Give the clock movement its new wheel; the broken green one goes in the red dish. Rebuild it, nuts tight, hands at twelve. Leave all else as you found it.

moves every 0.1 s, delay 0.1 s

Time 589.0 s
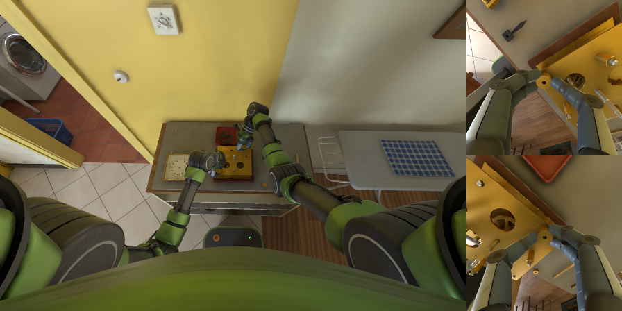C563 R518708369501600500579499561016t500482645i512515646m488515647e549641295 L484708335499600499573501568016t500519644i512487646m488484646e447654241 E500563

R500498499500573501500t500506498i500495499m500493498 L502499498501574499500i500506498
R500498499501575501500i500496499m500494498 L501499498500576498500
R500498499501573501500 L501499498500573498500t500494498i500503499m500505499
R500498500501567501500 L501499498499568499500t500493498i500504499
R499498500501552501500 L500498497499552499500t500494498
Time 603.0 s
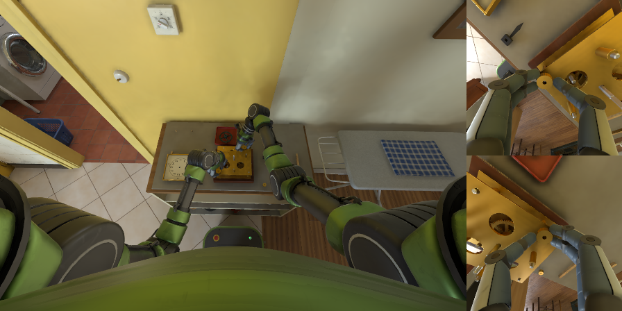C563 R518709369501600501569499573019t500480645i512517647m488516646e548638299 L484708335499600499562501579021t500523645i512485647m488483647e446654239 E500563

R500499499499530500500i500492498 L501499499500529500500t500490497i500506497m500507497
R500499499500553500500 L501499499500553500500t500491497m500508497
R500499499500567500500 L501499498500567500500t500491497i500507497m500508497
R500499499500573500500i500494498 L502498498500573499500i500506498
R499498499501575501500t500506498i500494498 L501498498500576498500t500492498i500505499m500506498
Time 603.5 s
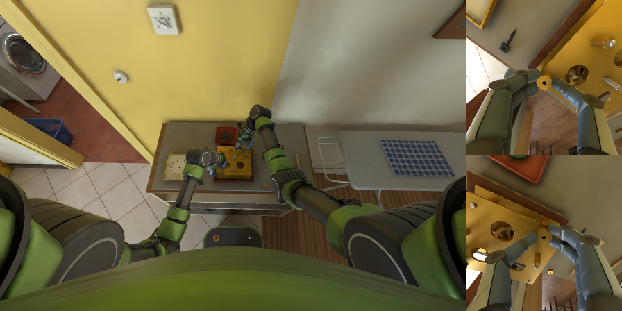C563 R518709370501600500595499531017t500480645i512515647m488514646e551644289 L484708335498600500591502541016t500519644i512486645m488485646e448655245 E500563

R499498499501573501500 L501498498500574498500t500491497i500506498m500507497
R499498499501568501500t500508498i500493498m500495499 L500498498499569498500
R499498500501555501500t500504499i500496499m500497499 L500498497499555499500t500495499i500503499m500504499
Rt500501500i500499500m500499500 Lt500499500i500501500m500501500
R499498500501504501500t500498500i500501500m500501500 L500498498499504500500t500501500i500498500m500499500
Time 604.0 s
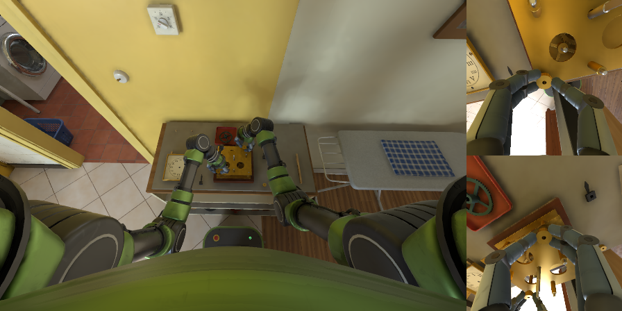C563 R518709369501600499583499444017t500480645i512515647m488514646e552650275 L484708335500600501588500452017t500520645i512486646m488484646e451654259 E500563

R500499499501472500500t500497500i500502500m500502500 L500499498500472500500t500503500i500497500m500497500
R500499498500447500500t500497500i500502499m500502499 L500500499500447500500
R499499498500432500500t500499500 L500500499500432500500
R499499499500426501500t500501500i500505500m500504500 L500499500500426500500t500499500
R499499499500425502500t500501500m500504500 L500499500501424500500t500498500
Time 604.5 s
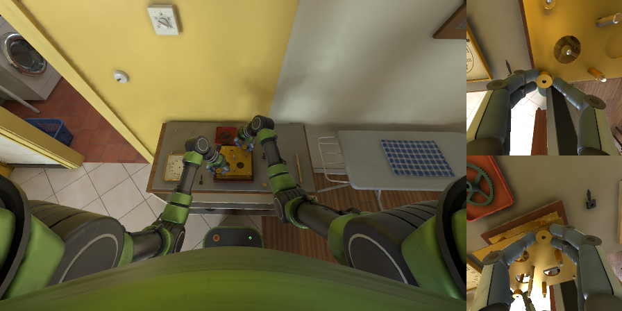C563 R518709370502600500599498489023t500477645i512518646m488517646e551646285 L484708335499600499600501498023t500523645i512483646m488481647e449654250 E500563

R499498499499427502500t500503501i500496500m500497501 L501498500501427499500t500497501i500503500m500505500
R499498498499431501500t500503501i500495500m500497501 L501498500502432499500t500499500i500501500m500502500
R499498498499445501500t500504501i500495500m500496501 L501498501502446499500t500497499i500503499m500504499
Rt500502499i500499499m500500499 Lt500493497i500505498m500505498
R500499498499496500500t500505497i500497498m500497498 L501499500502496499500t500491497i500506498m500506498
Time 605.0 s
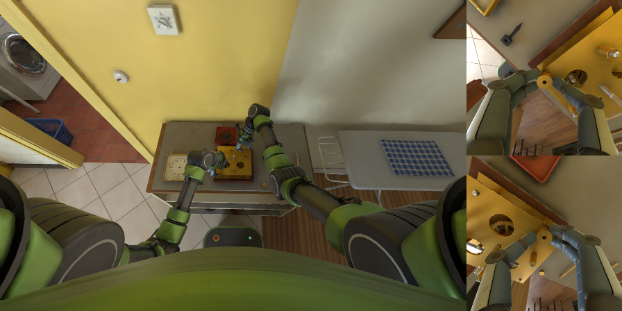C563 R518709369501600501569499572020t500480646i512517647m488517647e548638299 L484708335499600499562501578019t500521645i512485646m488484646e446654240 E500563

R500499499500527500500t500509496i500493497m500494497 L501499499501526500500t500491497i500508498m500508497
R500499499500551500500i500492497m500493498 L501499498500551500500t500493498i500506498
R500498500500566500500t500509497i500492497 L501499498500566500500t500496499i500504499m500506498
R500498500500572501500 L501499498500573499500t500495499
R500498500500575501500i500493498 L501499498500575499500t500493498i500504499
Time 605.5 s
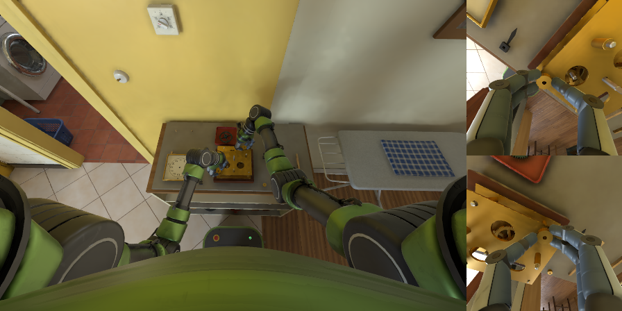C563 R518709370501600500594499533017t500481645i512516646m488515646e551644289 L484708335498600499591502542017t500520645i512486646m488485646e448655245 E500563

R500498499501574501500 L501498498500574498500t500492497i500505498
R500498499501570501500 L501498499500569498500t500491497i500506498
R500498500502557501500t500505499i500496499m500496499 L501498499499557499500t500495498i500504499m500502499
Rt500501500i500499500m500499500 L501498499499536499500t500499500i500501500m500501500
R500498499502508500500t500499500i500501500m500501500 L501498499500508500500t500502500i500499500m500499500
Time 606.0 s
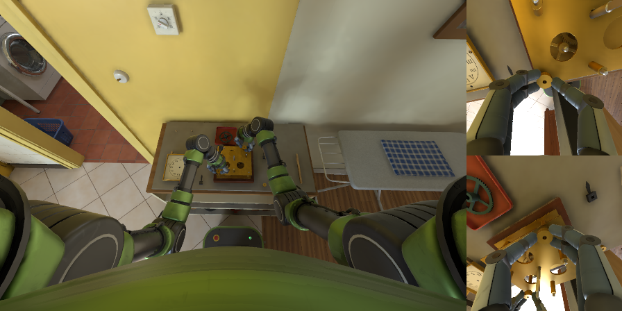C563 R518709370500600499584499445018t500481645i512516646m488516646e552650275 L484708335500600500588501453016t500520645i512486646m488486646e451654259 E500563

R500498499501475500500t500498500i500502500m500502500 L501499499500475500500t500503500i500498500m500498500
R500499498500449500500t500498499i500502499m500502499 L500499499500449500500t500504500i500498499m500497499
R500499498500433500500t500498500 L500499499500433500500t500502500
R499499499500427501500t500499500 L500499499500427499500t500499500i500498500m500499500
R499498499500425501500i500503500m500503500 L501499500501424499500t500499500i500496500m500497500
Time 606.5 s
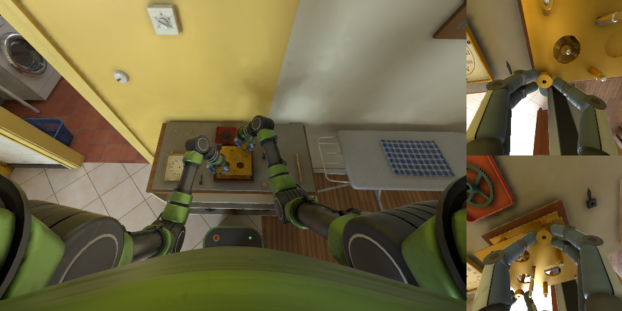C563 R518709370502600500599498487023t500478645i512518646m488518646e552646284 L484708335499600500600501496023t500523645i512483646m488483645e449654250 E500563

R499498499499426501500t500504501i500497501m500497501 L501499500501426499500t500497501i500503501m500502501
R500498498499431501500i500497501m500497501 L500498500502431499500t500497501i500503501
R500498498499443501500 L501498500502444499500t500501501
R500498498t500501499i500500499m500500499 L501498500502465499500t500499499i500500499m500499500
R500498499499492501500t500505498i500498499m500497499 L502499500502492499500t500495498i500503499m500502499
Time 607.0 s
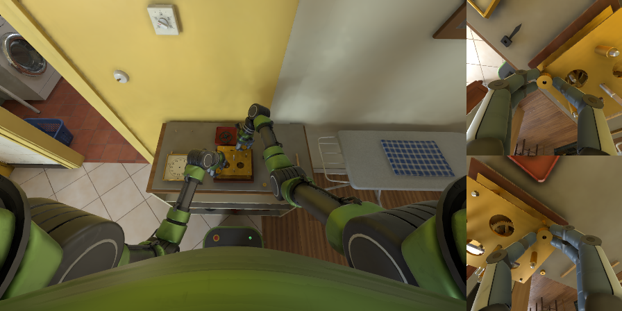C563 R518709369501600501570499571020t500480646i512517647m488517647e548638298 L484708335500600499563501577021t500522646i512484647m488483647e446654239 E500563

R500499499500524500500t500509496i500494498m500494498 L501499499501524500500t500491497i500505498m500505498
R500499500500549500500t500511496i500492497m500492497 L501500498500549500500m500506498
R500499500500565500500i500494498 L501499498500565500500t500495499i500503499m500505499
R500499500500572501500 L501499498500572499500t500493498i500504499m500505499
R500499499500575501500m500493498 L501499498500575499500t500492497m500505498
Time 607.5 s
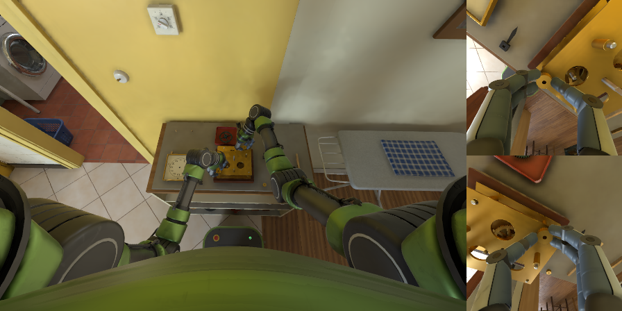C563 R518709370501600500593499536016t500482645i512515645m488516646e551644290 L484708335499600500590501544016t500519645i512486646m488484646e448655245 E500563

R500498500501575501500 L501499498500575499500t500490497i500505498m500506498
R500498500501570501500 L501499498499571499500
R500498500502560501500 L500499498499560499500
R500498500502540501500 L500498498499540499500t500491497
hold
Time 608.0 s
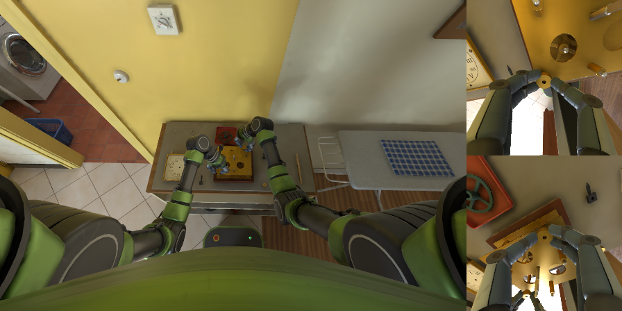C563 R518709370501600499584499446016t500482645i512515645m488516646e552650276 L485708335500600501589501454015t500518645i512487646m488485646e451654259 E500563

R500498499501509500500
L500499498499503500500t500493497m500505498
Lt500492497m500506498
Li500506498
hold
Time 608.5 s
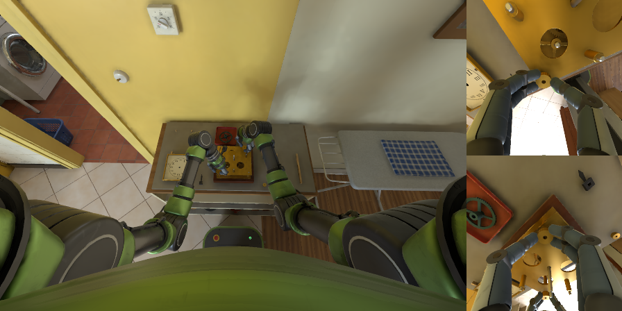C563 R518708370500600499577499436016t500483645i512515646m488516646e552650274 L485708335500600500582500443015t500518644i512486646m488484646e452653260 E500563

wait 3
R501498498
hold
hold
R501498498500498500500t500508497 L499499498500498500500
R501498498500493500500t500504499i500498499m500497499 L499499498500493500500t500497499i500502499m500503499
R501498498500474500500t500499500i500501500m500501500 L499499499500473500500t500501500i500499500m500499500
R500498498500453500500t500499500i500502500m500502500 L500499499500452501500t500502500i500498500m500498500
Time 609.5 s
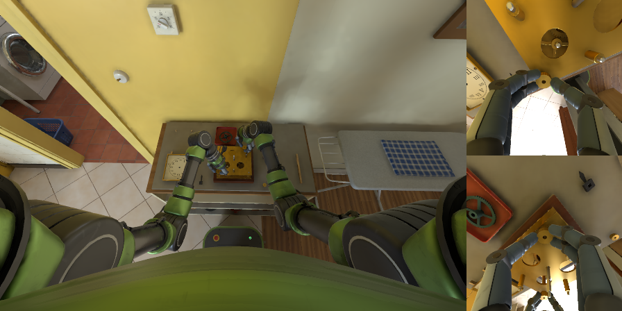C563 R518708369500600500582499443018t500481645i512516646m488516646e552650275 L484708335500600500587500450017t500519645i512486646m488484646e451654259 E500563

R500498498500436500500t500498500i500503500m500503500 L500499499500435500500t500503500i500497500m500497500
R499499498500427501500t500499499i500503500m500503500 L500499499501427500500i500497500m500497500
R500499498500425501500 L500499499501424500500
R500498499500425501500t500499500i500498501m500496500 L500499500501425500500t500502501i500503501m500504501
R499498499499429501500t500498501i500497501 L501498501502429499500
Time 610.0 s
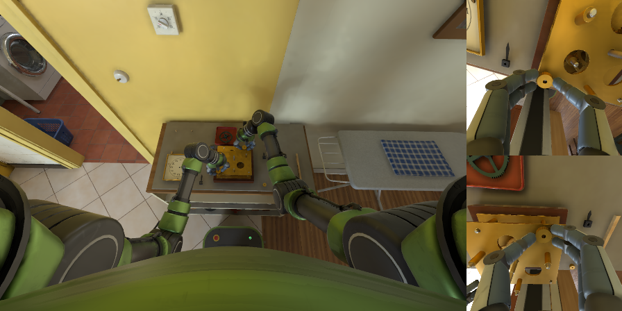C563 R518708369501600501595498532023t500478645i512518646m488519646e551644290 L484708335498600498591502541023t500522645i512483646m488481647e448655245 E500563

R499498499499438501500i500496501 L501498501502438499500m500505500
R499498498498458501500t500502500i500499500m500499500 L502498500503459499500t500496499i500502499m500502499
R499498498499483501500t500506498i500497498m500498499 L502498500502483499500t500491498i500504498m500505498
R499499499500515500500t500510497i500494497m500495498 L502499499501515499500t500488496i500506497m500508496
R500499499500542500500t500509497i500492497m500493498 L501499499500542500500i500506498m500509497
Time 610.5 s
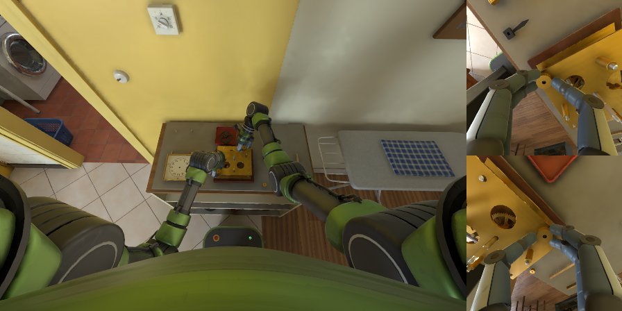C563 R518708369500600500568500573017t500481644i512516646m488515646e548638298 L484708335499600500561501579016t500519644i512486646m488483647e447654239 E500563

R500499499500561500500t500508498i500492498 L501499498500561500500t500493498
R500499499500571500500m500493498 L501499498500571499500t500495499i500504499m500506498
R500499499500574501500 L501498498500575498500
R500499499501575501500 L501499498500576498500t500493498i500504499m500506498
R500499499501571501500t500509497 L501499498500572499500t500491497i500505498m500507498
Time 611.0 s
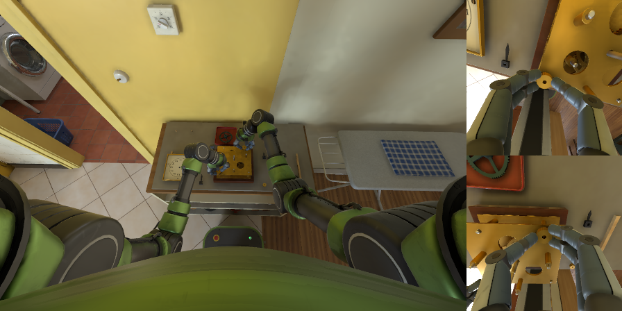C563 R518708370501600499600499501016t500481644i512515646m488514646e551645287 L484708335499600500599501511016t500520645i512487646m488485646e449654247 E500563

R500498499501564501500 L501499498500564499500t500490497i500506498
R500498500501546501500 L501498498499546499500
Lt500492498i500505498m500506498
Lt500492497i500506497m500508497
R500499499 Lt500493498i500506498m500507498
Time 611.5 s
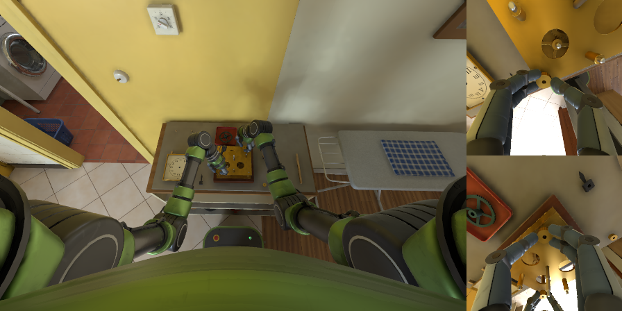C563 R518708370500600499577499437016t500482644i512515646m488514646e552650274 L485708335500600500583500444016t500518645i512486646m488484647e452653260 E500563

R500499499501501500500 Lt500492497i500507497m500508497
Lm500509497
Li500508497
Rt500506498i500495498m500494498 Lt500493498i500506498m500507498
R500499499500498500500t500502499i500498499m500498499 L500499498500498500500t500498499i500502499m500503499
R500499499500494500500t500499500i500501500m500501500 L500499498500494500500t500501500i500499500m500499500
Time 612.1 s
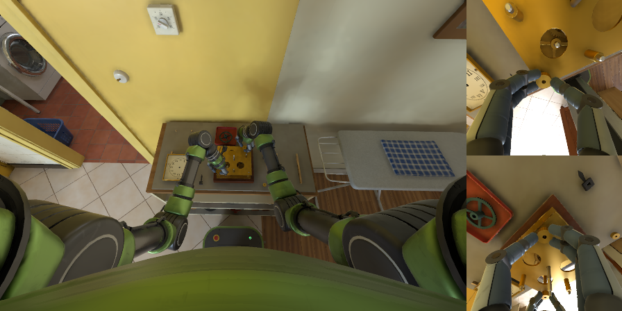C563 R518708370500600500577500436016t500482644i512515646m488514646e552650274 L485708335500600500582499443016t500518645i512486646m488484647e452653260 E500563

R500499499500476500500t500498500i500502500m500502500 L500499498501475501500t500502500i500498500m500498500
R500499498500455500500t500497500i500503500m500503500 L500499499501454501500t500503500i500497500m500497500
R500499498500437500500t500497500m500503500 L500499500500436501500t500503500i500497500m500497500
R500499498500428500500i500502500 L500499500500428500500
R500499499500425501500t500499500 L500499500501424499500t500499500
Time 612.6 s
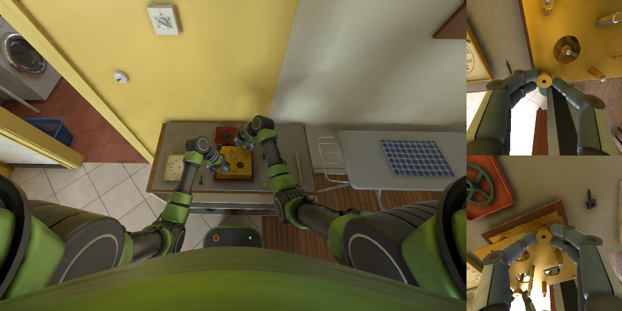C563 R518708369502600500599498489024t500478645i512519647m488518646e552647283 L484708335498600499600502498024t500522645i512482646m488480647e450654251 E500563

R500498499499425501500t500501501i500497500m500497500 L500499500502424499500t500498500i500503500m500505499
R499498499499429501500t500503501i500495500m500496500 L500498500502428499500t500497501i500504500m500506499
R499498498499436501500m500496500 L501498500502436499500t500501500i500499500m500502499
R499498498499456501500t500501500i500499500m500499500 L501498501502456499500t500496499i500502499m500502499
R499498498499480501500t500506497i500495497m500496498 L501498500502480499500t500490496i500506497m500506497
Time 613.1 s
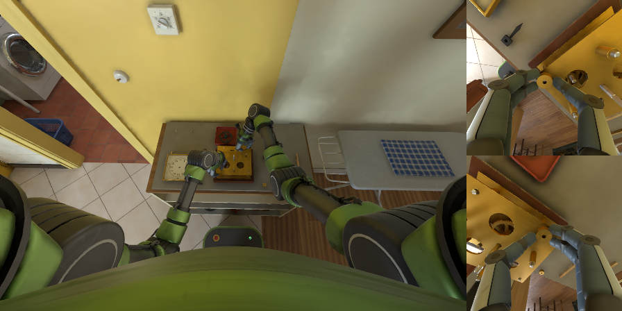C563 R518708369501600501569499572020t500479646i512517647m488515647e548638298 L484708335499600499562502578021t500521645i512484646m488483646e446654240 E500563

R499499499499512500500t500513494i500489495m500491496 L501499500501512499500t500484494i500512496m500512496
R499499499500540500500t500516493i500486494m500488495 L501499498501540500500t500490497i500508498m500511497
R500499499500560500500t500512496i500488496m500489496 L501499498501560500500
R500498499500570500500t500508497i500491497m500492497 L501499498501570499500
R500498499500574501500t500509497i500491497m500492497 L501499498500574499500t500489496
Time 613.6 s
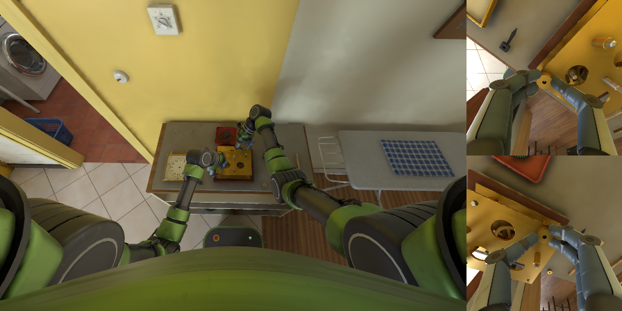C563 R518708369501600500594499533015t500482644i512515646m488513646e550643291 L484708335498600500591501542016t500519645i512487646m488485646e448654244 E500563

R500498499501575501500t500512496i500490497m500491497 L501499498500575499500t500487495i500508497m500510496
R500498499501572501500t500514495i500488496m500489496 L501499498499572499500t500485494i500509496m500511495
R500498500501566501500t500515495 L500498498499566499500t500484494i500510496m500512495
R500498500501548501500t500515494 L500498498499548499500
L500498498499528499500
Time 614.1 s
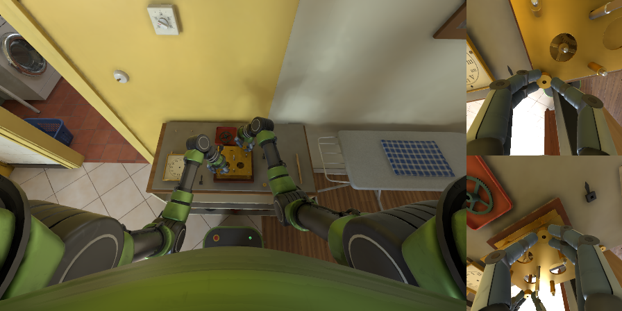C563 R518708369500600499583499445015t500481644i512514646m488513646e552650276 L484708335500600501588501453015t500518644i512487646m488485646e451654258 E500563

hold
R500498499501505500500
Ri500488495m500487495
hold
hold
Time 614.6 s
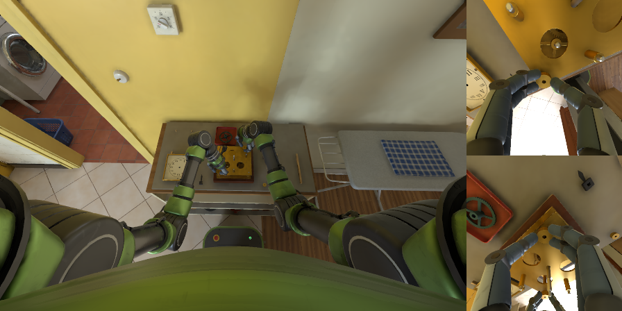C563 R518708369500600500577500436016t500482644i512515646m488514646e552650274 L485708335501600500583500444015t500518644i512486646m488485646e452653260 E500563

R500499499500500500500t500512496i500490496m500489496 Lt500488495i500509496m500511496
Rt500505498i500496498m500495498 Lt500495498i500504498m500505498
Rt500499500i500501500m500501500 Lt500501500i500499500m500499500
R500499499500500500500t500498500i500502500m500502500 Lt500502500i500499500m500498500
R500498499t500497500i500503500m500503500 Lt500503500i500498500m500497500
R500495499t500497500i500503500m500503500 L500496499t500503500i500497500m500497500
R500482499500501500500 L500486499
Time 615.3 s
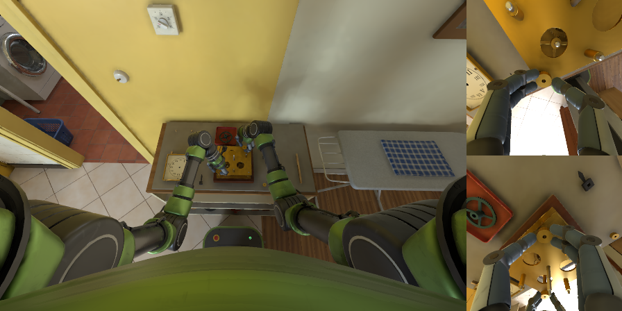C563 R518708370500600500577500437022t500479644i512518647m488517646e552650275 L484708335500600500583500444021t500521644i512483646m488482646e452653260 E500563

R498468498500500500500t500501501i500499500m500499500 L498477500t500498501i500500501m500502500
R490457495501498501500 L488479502499496498500
R477455492502494502500t500503501 L473487504498492496500t500497501i500501500
R459467486503489504500t500504501 L453499507498487495500t500498499i500503499m500502499
R441482481504483507500t500503499i500497499m500497499 L436508510499484494500t500493497i500507497m500507498
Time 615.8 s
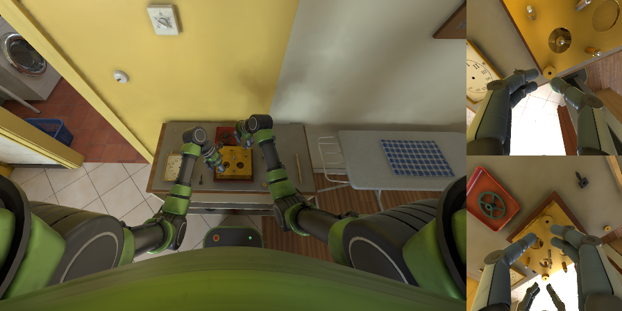C563 R514695369499600501579502439021t500479645i512517646m488517646e551650274 L480702336503600499585497448019t500520645i512483647m488483646e451653260 E500563

R430496477505480509500t500502500i500499500m500500501 L424514513499481493500t500499500i500499500m500500501
R425505476505478510500m500501500 L418517514499480492500i500498501m500499501
R423509476505478510500i500501501 L417519514498480492500m500497501
R423510476504477511500i500501500 L416519513498480492500
R423511476504477512500 L417519513498480491500
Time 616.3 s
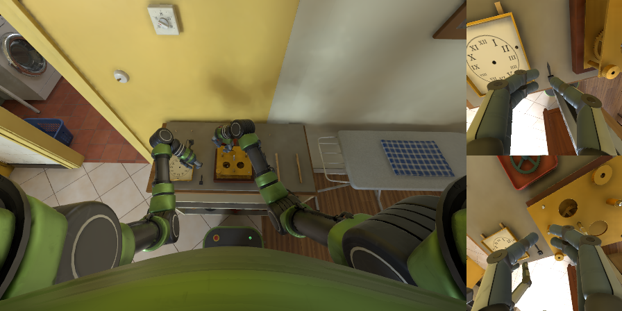C563 R486694360486599505592515463018t500482645i512517647m488517646e547650273 L450708342514599499595486471017t500518645i512483647m488484647e446653262 E500563

R424513476503478512500 L416519514497482491500
R426518477502477513500 L417519514497485490500
R430525478502477512500 L420520513496488489500
R444540482501482510500 L432522510497490490500
R459553487 L449522507498491492500
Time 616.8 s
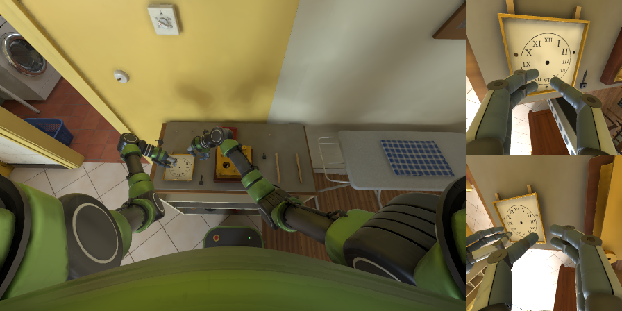C563 R456701351470595502595530494018t500482645i512517646m488517646e539647277 L418716347529596499595471493017t500518645i512483647m488483647e432648276 E500563

R477556491 L470516503499493496500
R491549495
R499532497 L496502499
R502517498
L501499499501500500500
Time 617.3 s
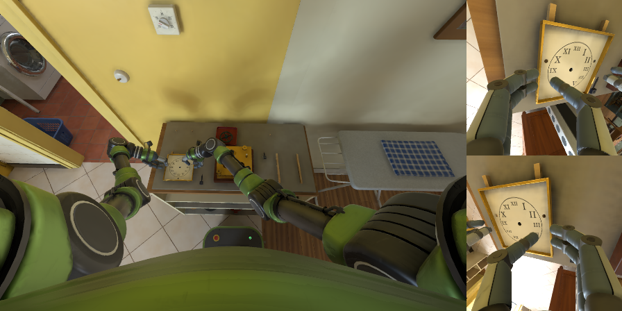C563 R448720349466594500594534500018t500482645i512517646m488517646e532643283 L408721349534594500594466501018t500518645i512483647m488483647e421641284 E500563

hold
hold
L501499499500500500500
hold
hold
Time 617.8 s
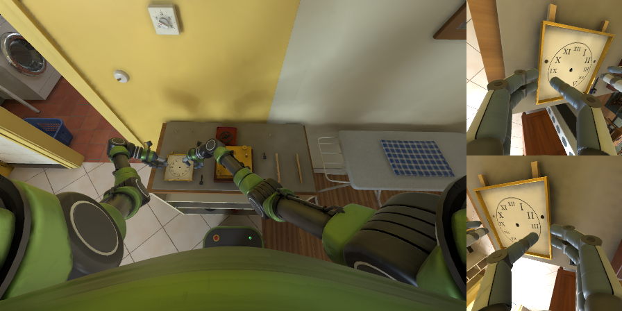C563 R448721349466594500594534500018t500482645i512517646m488517646e532642284 L408721349534594500594466501018t500518645i512483647m488483647e420641284 E500563

R503499499
L503499498
hold
hold
hold
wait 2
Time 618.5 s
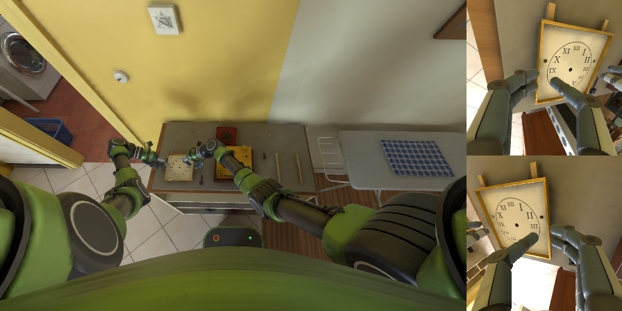C563 R448721349466594500594534500018t500482645i512517646m488517646e532642284 L408722348534594500594466501018t500518645i512483647m488483647e421642284 E500563

hold
R500506500 L500505501
R500514500500500501500 L500511502500501500500
R499518500 L499516502
R499518500 L501516501
R496512499 L505511500
R493506499 L509505499
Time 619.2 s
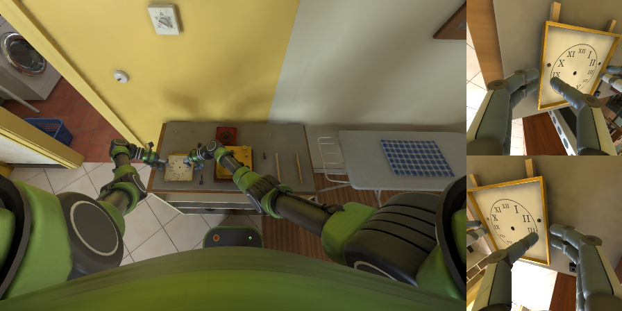C563 R448726349466594500594534500018t500482645i512517646m488517646e530640287 L408726349535594500594465500018t500518645i512483647m488483647e418638288 E500563

R491501498 L512501498
R492499498 L511499498
R494499498i500499500m500499500 L509499498
hold
Ri500496500m500496500 Li500504499m500504499
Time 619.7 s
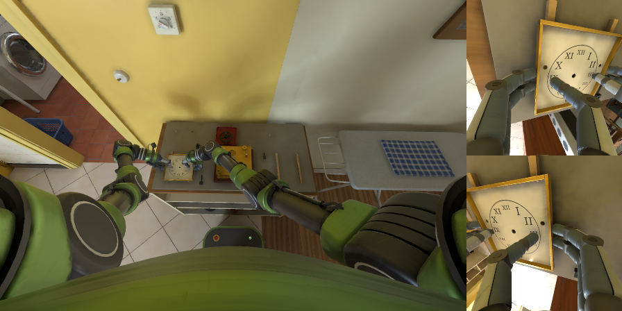C563 R445728349466594500594534500022t500482645i512521647m488521647e526637291 L410727350534594500594466500022t500518645i512479648m488479647e420640287 E500563

Ri500494499m500494499 Li500506499m500506499
R498498498i500493499m500493499 Li500507498m500507498
Ri500492499m500492499 L504500498i500508498m500508498
R499496498i500491498m500491498 L504499498i500509498m500509498
Ri500490498m500490498 L504497498i500509498m500509498
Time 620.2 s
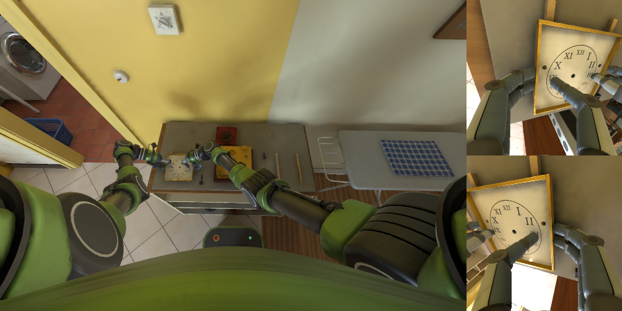C563 R445728349466594500594534499023t500482645i512522648m488522648e526637290 L411727350534594500594466500022t500518645i512479647m488479647e420640287 E500563

R498494498i500489497 L504495498i500510497m500510498
R498490498i500489497m500489497 L505492498m500511498
R498482498i500489497m500489497 L505484498i500511497
R498474499i500488496m500488496 L505477498i500512497m500512497
R498470499i500487496m500487496 L505473497m500513496
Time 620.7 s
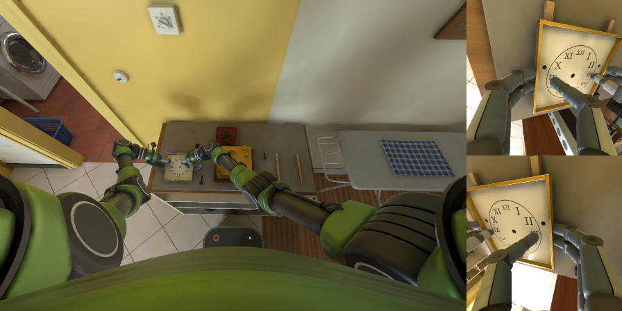C563 R445726349466594500594534500022t500482645i512521648m488521648e529639287 L411724349534594500594466500021t500518645i512479647m488479648e422642284 E500563

R498470499 L505474497i500513496m500514496
R497478499i500486496m500486496 L505481498
R497486499m500486495 Li500514495m500514495
Ri500485495 Lm500515495
Rm500485495
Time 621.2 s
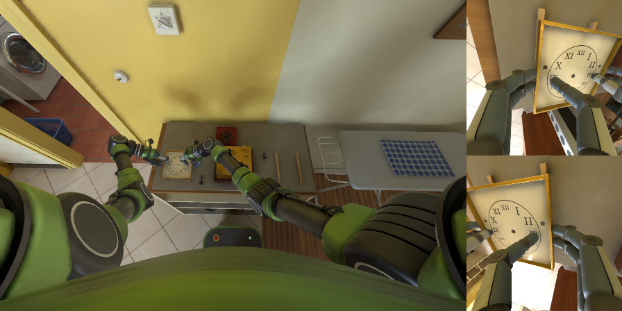C563 R445718349466594500594534500021t500482645i512520647m488520648e530641284 L410717350533594500594467500020t500518645i512481647m488480648e423643282 E500563

Ri500485495m500485495 Li500514496m500515495
Ri500484495
R497493500500498501500m500485494 L506497496500499499500i500514495m500516494
R497482506500489501500i500484494 L507486492499490499500i500515495
R499468512499480501500i500484494m500485494 L510473486499481499500m500516494
